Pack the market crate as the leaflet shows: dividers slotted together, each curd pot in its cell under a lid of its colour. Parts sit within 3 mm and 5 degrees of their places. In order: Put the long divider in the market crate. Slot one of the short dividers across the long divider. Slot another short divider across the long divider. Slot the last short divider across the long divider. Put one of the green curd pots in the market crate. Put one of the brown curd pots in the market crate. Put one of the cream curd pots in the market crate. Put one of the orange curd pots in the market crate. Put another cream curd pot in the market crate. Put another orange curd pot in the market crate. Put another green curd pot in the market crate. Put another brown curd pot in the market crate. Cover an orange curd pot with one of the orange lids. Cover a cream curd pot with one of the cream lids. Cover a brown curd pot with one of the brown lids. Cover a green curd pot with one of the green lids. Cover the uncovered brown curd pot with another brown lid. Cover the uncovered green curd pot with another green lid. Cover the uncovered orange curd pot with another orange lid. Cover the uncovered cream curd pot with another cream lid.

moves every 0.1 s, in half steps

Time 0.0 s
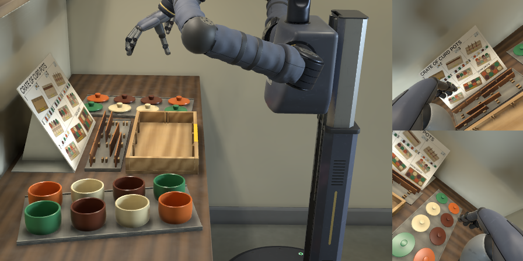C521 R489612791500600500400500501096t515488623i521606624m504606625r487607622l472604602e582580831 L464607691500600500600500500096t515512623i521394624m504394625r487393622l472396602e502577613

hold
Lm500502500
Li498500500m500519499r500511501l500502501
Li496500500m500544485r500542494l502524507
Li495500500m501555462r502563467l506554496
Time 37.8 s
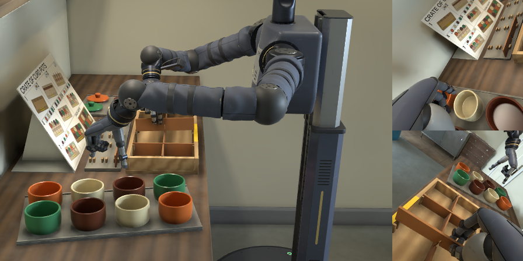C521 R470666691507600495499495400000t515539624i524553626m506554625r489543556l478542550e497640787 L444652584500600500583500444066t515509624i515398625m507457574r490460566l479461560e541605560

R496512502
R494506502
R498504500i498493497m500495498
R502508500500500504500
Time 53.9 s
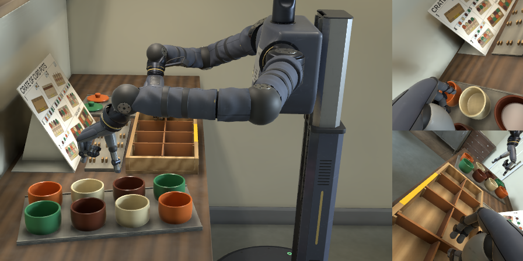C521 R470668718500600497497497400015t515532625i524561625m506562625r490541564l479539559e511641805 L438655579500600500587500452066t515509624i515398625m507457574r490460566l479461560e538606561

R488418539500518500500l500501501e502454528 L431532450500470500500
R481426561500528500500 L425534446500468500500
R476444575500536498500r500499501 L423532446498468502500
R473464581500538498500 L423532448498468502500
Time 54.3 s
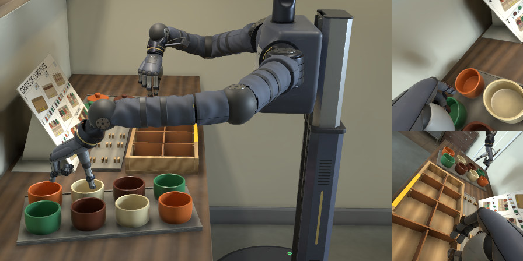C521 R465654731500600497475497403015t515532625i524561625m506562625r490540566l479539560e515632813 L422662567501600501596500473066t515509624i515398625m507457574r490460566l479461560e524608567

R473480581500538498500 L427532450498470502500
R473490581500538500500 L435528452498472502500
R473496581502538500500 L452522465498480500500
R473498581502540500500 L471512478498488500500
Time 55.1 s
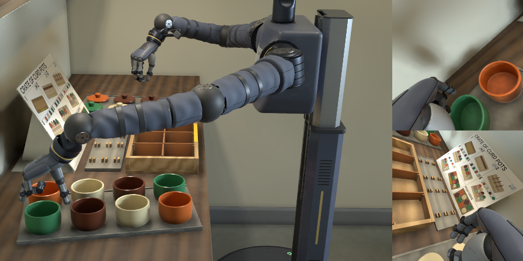C521 R453651767499600498425498433015t515532625i524561625m506562625r490540566l479539560e533623827 L409668558500600500600500492066t515509624i515398625m507457574r490460566l479461560e506612580

R473500581500538498500
R473500581500540500500
R474500579502540500500
R474500579502538500500
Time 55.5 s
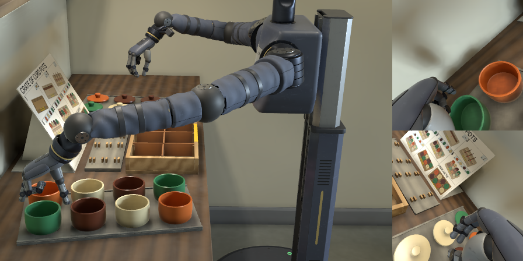C521 R447651784500600499409499458015t515532625i524561625m506562625r490540566l479539560e539620830 L409668558500600500600500492066t515509624i515398625m507457574r490460566l479461560e506612580

R474500577502536500500
R476502571502534500500e506486504
R483500553502526500500e502492502
R490498533500516500500e500498500
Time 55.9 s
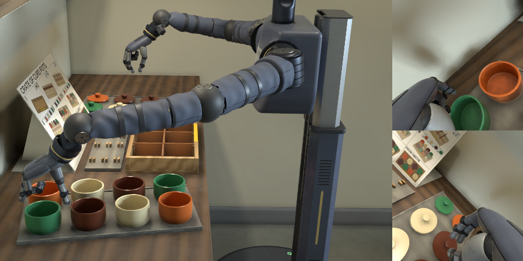C521 R443652798500600500402500479015t515532625i524561625m506562625r490540566l479539560e540618831 L409668558500600500600500492066t515509624i515398625m507457574r490460566l479461560e506612580

R495500516500508500500e500498500
hold
hold
hold
L496506498
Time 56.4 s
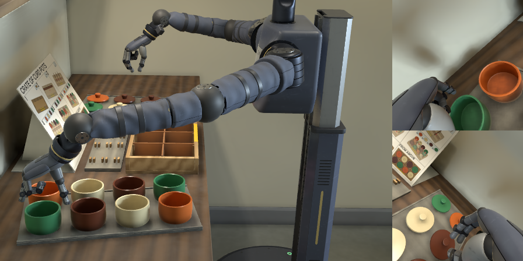C521 R442652799500600500402500482015t515532625i524561625m506562625r490540566l479539560e540618831 L409668558500600500600500492066t515509624i515398625m507457574r490460566l479461560e506612580

L494514498
L494526498
L496532498
L498528500
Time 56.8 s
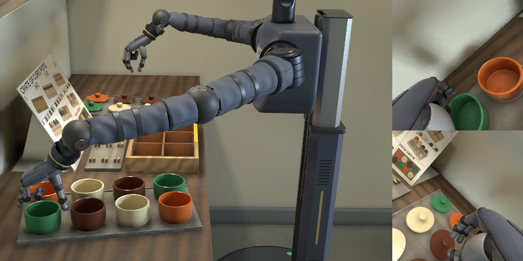C521 R442652799500600500402499482015t515532625i524561625m506562625r490540566l479539560e540618831 L408673557500600500600500492066t515509624i515398625m507457574r490460566l479461560e503615584

L500520500
hold
L500502500
hold
hold
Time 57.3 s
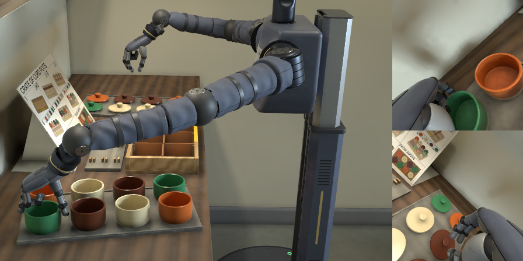C521 R442652799500600500402499481015t515532625i524561625m506562625r490540566l479539560e540618831 L407676557500600500600500492066t515509624i515398625m507457574r490460566l479461560e502616585

Lt500494500i500506500
Lt500493500i500507500
Lt500494500i500506500
Lt500494500i500506500
Lt500494501i500506501
Lt500487501i500513501m500500497r500499498l500500498
Lt500479501i501521501r500500497l501500497
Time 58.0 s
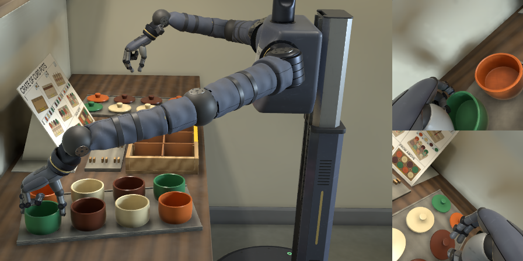C521 R442652799500600500402499481015t515532625i524561625m506562625r490540566l479539560e540618831 L407676557500600500600500492055t515502624i515406625m507457574r490460565l479461559e502616585

Lt500477501i501522501m500500497
L500498500t500476500i501523500m500500497r500500497l501499497
L500486500m500500497r500500497
L500468502t501477500m500500497l500500498
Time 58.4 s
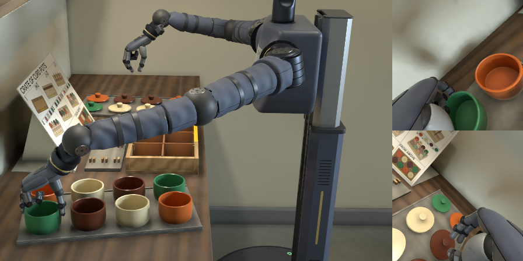C521 R442652799500600500402500481015t515532625i524561625m506562625r490540566l479539560e540618831 L407675557500600500600500492054t515500624i515407625m507456570r490460561l479460555e503616585

L504438508m500500497r500500497l500500498e518462473
L509416521500502500500e532450462
L517426549500506500500m500500497r500499497l500499498e547454455
L528452576500508500500
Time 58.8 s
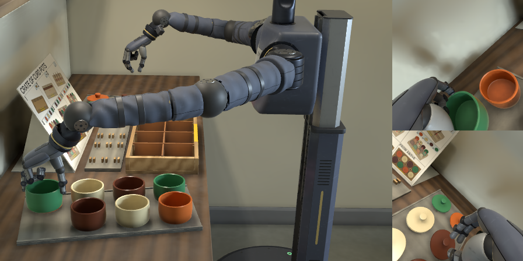C521 R442652799500600500402500481015t515532625i524561625m506562625r490540566l479539560e540619831 L409660563500600500600500490054t515500624i515407625m507456566r491460558l479460553e509607577

L531476592500510500500m500500497l500499498
L534494600502512500500m500499498r499499499
L532498606502514500500
L534498606500514498500
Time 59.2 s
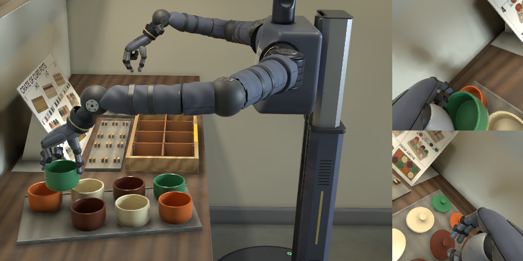C521 R442652799500600500402500481015t515532625i524561625m506562625r490540566l479539560e540619831 L416658584499600500598500482054t515500624i515407625m507456563r490458557l478459551e519604570

L534498604500512498500m500499499r500499499l500499499e512490493
L534498604502512500500e506488496
L534498604502512500500e500492500
L534500604502512498500e494498504
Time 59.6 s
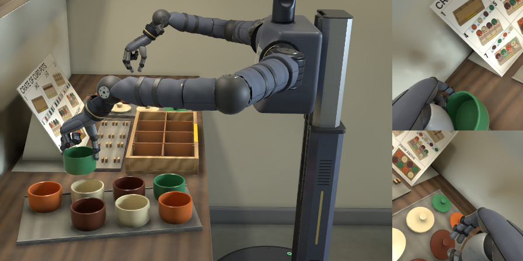C521 R442652799500600500402500481015t515532625i524561625m506562625r490540566l479539560e540618831 L423658606500600500596500473054t515500624i515407625m507455562r490458556l478458550e520602569

L532498604500512500500e485494509
L534498602500512500500e483492511
L534498604502514500500e481494513
L534498604502514498500
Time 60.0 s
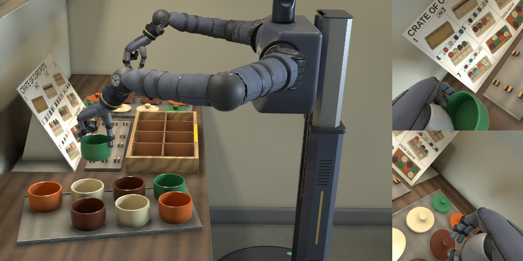C521 R442652799500600500402500481015t515532625i524561625m506562625r490540566l479539560e540618831 L431657629500600500593500464054t515500624i515407625m507455562r490458556l478458550e517601572

L534498602500512498500
L532498602500512500500
L534500604500512500500
L534500604500512500500e456492540
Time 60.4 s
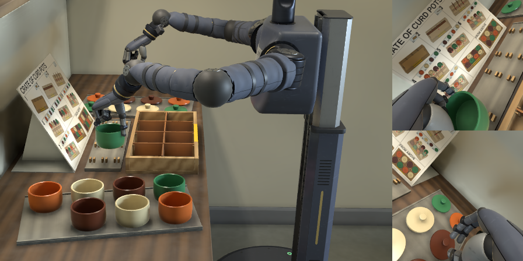C521 R442652799500600500402499481015t515532625i524561625m506562625r490540566l479539560e540619831 L438657652500600500590500456054t515500624i515407625m507455562r490458556l478458550e509601578

L534498602502512500500e455492544
L534498602502512500500e455494548
L534500602500512500500e453498553
L532498602500512500500e453496559
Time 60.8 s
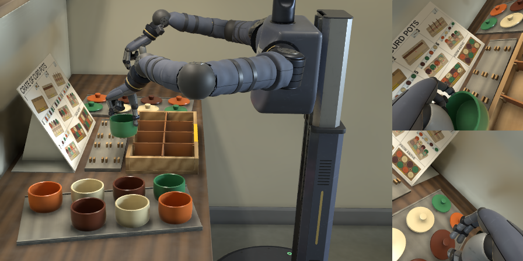C521 R442652799500600500402500481015t515532625i524561625m506562625r490540566l479539560e540618831 L445658674500600500585500448054t515500624i515407625m507455562r490458556l478458550e499599588

L534498604500512500500e454494564
L534498604500512500500e456496568
L534498604500512500500e458498576
L532498602502512500500e461502580
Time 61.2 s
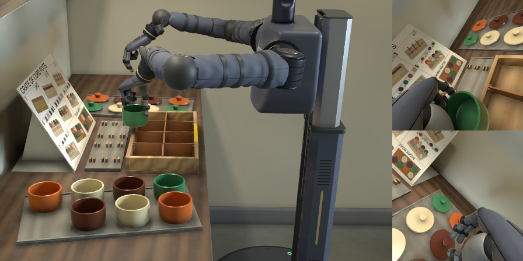C521 R442651799499600500402499481015t515532625i524561625m506562625r490540566l479539560e540618831 L452657697500600500580500440054t515500624i515407625m507455562r490458556l478458550e489598604

L534500602502512500500e465504584
L534498600500512500500e471498585
L533500598500512500500e477498583
L529504592500512502500
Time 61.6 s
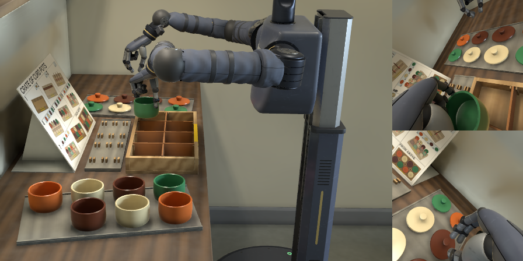C521 R442652799500600500402500482015t515532625i524561625m506562625r490540566l479539560e540619831 L460658719501600500574499433054t515500624i515407625m507455562r490458556l478458550e483599622

L522506567502508502500
L514512537502504500500
L505508514
hold
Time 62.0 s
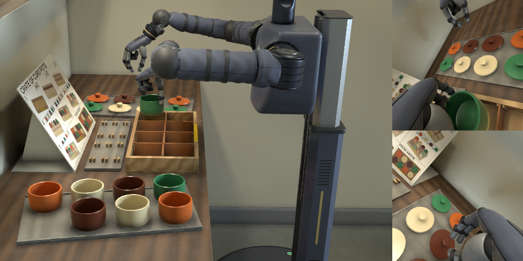C521 R442652799499600500402499481015t515532625i524561625m506562625r490540566l479539560e540619831 L463660729500600500572500430054t515500624i515407625m507455562r490458556l478458550e481601631

hold
hold
L502510498
L502522498
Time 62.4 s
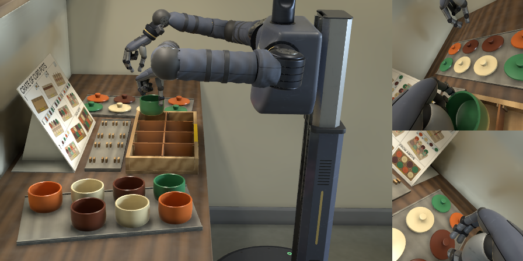C521 R442652799500600500402499481015t515532625i524561625m506562625r490540566l479539560e540619831 L463661729500600500572500430054t515500624i515407625m507455562r490458556l478458550e481601631

L500538498
L498546500
L500548500
L500538500e500516502
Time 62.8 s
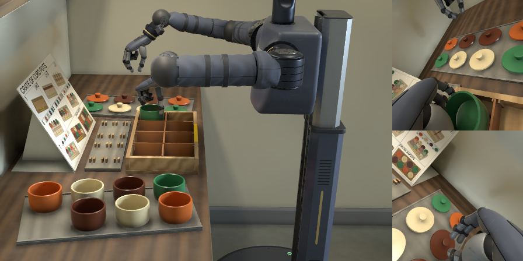C521 R442652799500600500402500481015t515532625i524561625m506562625r490540566l479539560e540619831 L463670729500600500572500430054t515500624i515407625m507455562r490458556l478458550e481607632

L502526500
L502516500
L502508500
hold
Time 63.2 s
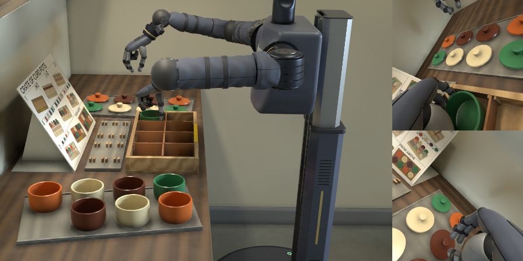C521 R442652799500600500402499481015t515532625i524561625m506562625r490540566l479539560e540619831 L463674729500600500572500430054t515500624i515407625m507455562r490458556l478458550e481609632

hold
L500502500t501488501i501511501
Lt500501500i500501500
Lt500501500i500498500
Lt500502500i500497500
Lt500503500i500497500
Lt500506500i500493500m500501503r500501502l500501501
Lm500501506r500503503l501502505
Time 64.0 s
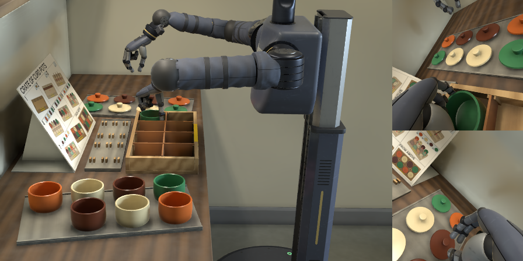C521 R442652799500600500402499481015t515532625i524561625m506562625r490540566l479539560e540619831 L463675729500600500572500430063t515506624i515401625m507455563r490458556l478458551e481609632

Lr500501506l500501504
Lm500500506r500501504l501502504
Lm500500506r500500503l500501504
L500490498m500501505r500500502l501501504
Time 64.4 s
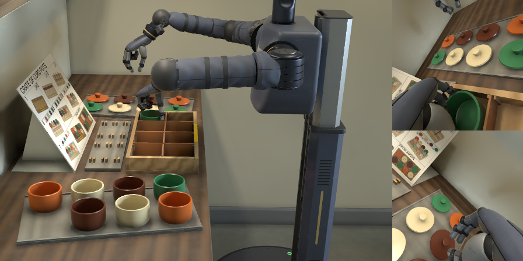C521 R442652799500600500402499481015t515532625i524561625m506562625r490540566l479539560e540619831 L463675729500600500572500430067t515509624i515398625m507456571r490460562l478461556e481609632

L500476498r500500502
L497466484r500500502
L494460458r500500502l500500501
L488466427r500500502
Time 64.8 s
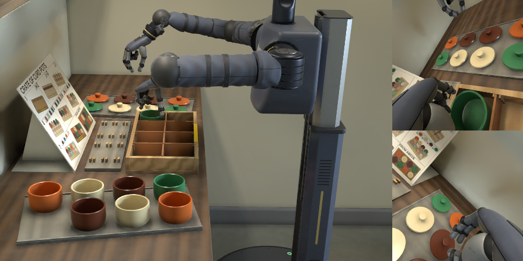C521 R442652799500600499402499481015t515532625i524561625m506562625r490540566l479539560e540619831 L462668725500600500572500430067t515509624i515398625m507457574r490460564l479461559e481605627

L483480405e521476409
Re500496500 L482492393r500500501
L482496391
L482498391
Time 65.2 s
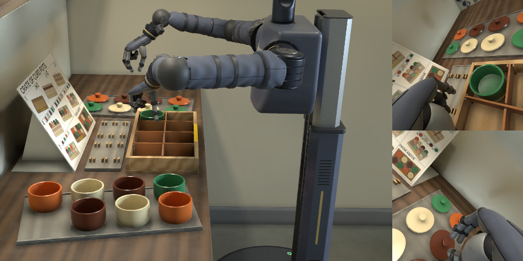C521 R442651799499600500402499481015t515532625i524561625m506562625r490540566l479539560e540618831 L458665703500600501572501430067t515509624i515398625m507457574r490460566l479461559e488602607

L482502389
L480500389
L482500391
L482500391e560492431
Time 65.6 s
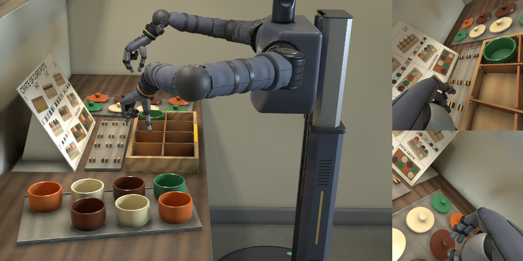C521 R442652799500600500402499481015t515532625i524561625m506562625r490540566l479539560e540618831 L455665679500600501572501430067t515509624i515398625m507457574r490460566l479461559e500602587

L482500391
L480498391
L480498391
L482500391
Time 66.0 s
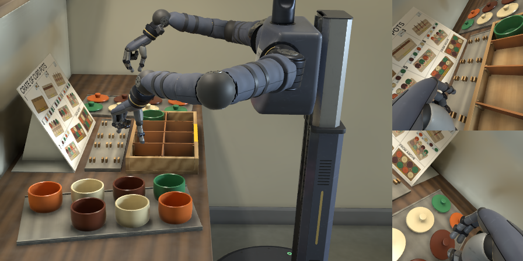C521 R442652799499600500402499481015t515532625i524561625m506562625r490540566l479539560e540619831 L450665655500600501572501430067t515509624i515398625m507457574r490460566l479461559e514602574

L482500389e556498463
L482500389
L480500391
L482502391
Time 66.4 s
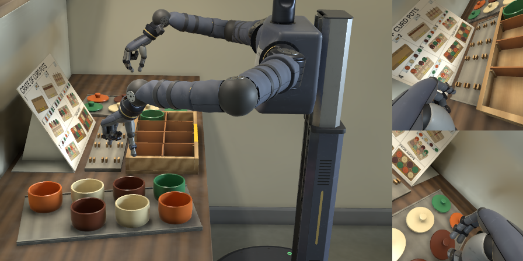C521 R442652799500600500402499481015t515532625i524561625m506562625r490540566l479539560e540619831 L447665631500600501572501430067t515509624i515398625m507457574r490460566l479461559e526603566

L482500391
L482500391
L480500391498500500500
L480500391e510502497
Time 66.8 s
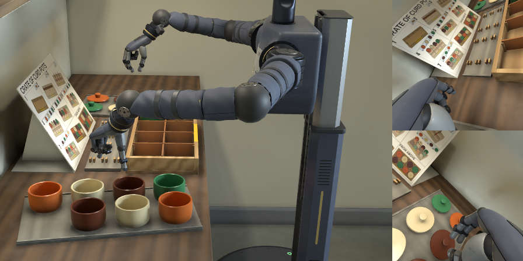C521 R442652799499600500402499481015t515532625i524561625m506562625r490540566l479539560e540619831 L442665607500600501572501430067t515509624i515398625m507457574r490460566l479461559e532605563

L482500391e502500498
L482500391e496502502
L482502391e486504505
L482504393
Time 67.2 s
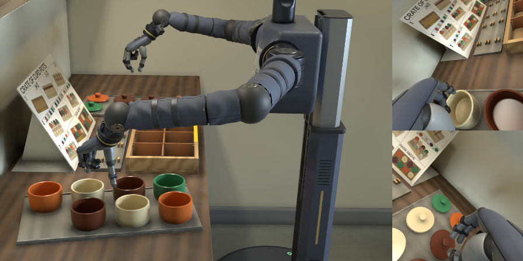C521 R442652799499600500402499481015t515532625i524561625m506562625r490540566l479539560e540618831 L438665583500600501572500430067t515509624i515398625m507457574r490460566l479461559e532606564

L482506397
L485508415
L491512443
L496510470
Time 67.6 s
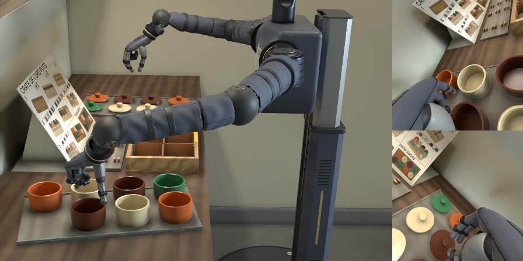C521 R442652799500600500402499481015t515532625i524561625m506562625r490540566l479539560e540618831 L436667565500600501572500430067t515509624i515398625m507457574r490460566l479461559e525608567

hold
hold
hold
hold
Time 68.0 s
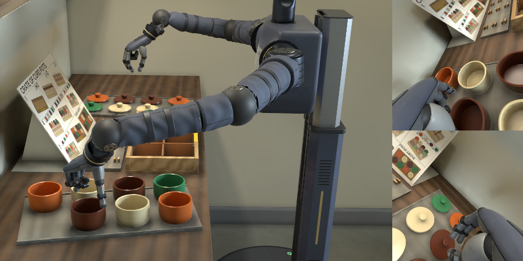C521 R442652799500600500402499481015t515532625i524561625m506562625r490540566l479539560e540618831 L435668563500600500572500430067t515509624i515398625m507457574r490460566l479461559e524609567

L498506496
L496514494500502500500
L496524494
L498532498
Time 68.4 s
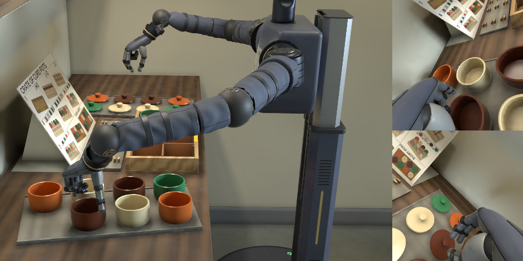C521 R442652799500600500402499481015t515532625i524561625m506562625r490540566l479539560e540618831 L435671562500600500571500430067t515509624i515398625m507457574r490460566l479461559e523610568

L498528498
L500520498
L500510500
hold
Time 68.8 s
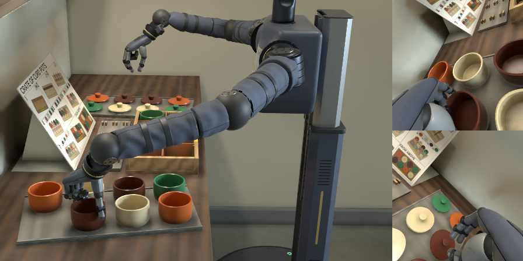C521 R442652799500600500402499481015t515532625i524561625m506562625r490540566l479539560e540618831 L435675562500600500571500430067t515509624i515398625m507457574r490460566l479461559e522612569

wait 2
Lt500494501i500507501
hold
Lt500495500i500506500
Lt500497500i500499500
Lt500497500
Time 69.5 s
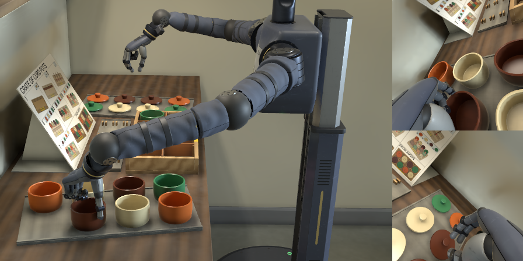C521 R442652799500600500402499481015t515532625i524561625m506562625r490540566l479539560e540618831 L434675562500600500571500430058t515503625i515403625m507457574r490460566l479461559e522612569

Lt500497501i500505501
Lt500489501i501515501m500500498r500499498l500500498
Lt500481501i501522501m500500497r500500497l501500497
L500492500t501479501i501520501m500500497
L500478500t501478501i501520501m500500497r500500497l501499497
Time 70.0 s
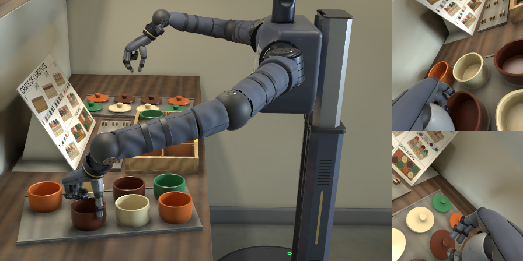C521 R442652799500600500402500481015t515532625i524561625m506562625r490540566l479539560e540618831 L434675562500600500571500430054t515501625i515407626m507457571r490460563l479461557e522612569

L502454504m500500497r500500497e508476492
L505426514i501520500m500500497l500500498e519464487
L510420537m500500497r500500497l500500498e531466482
L516438569e539476480
